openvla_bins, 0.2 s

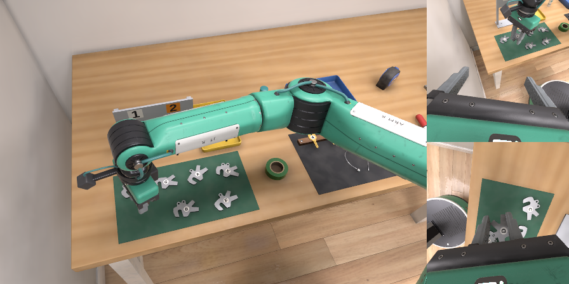R -173 138 695, -13 64 76, -60 -66 45, 31. L -275 232 414, 5 -20 98, 97 26 1, 110. Camera 735, 3 -58 -81

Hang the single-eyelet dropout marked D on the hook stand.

129 121 128 135 127 98 49 128 128 128 128 128 128 255
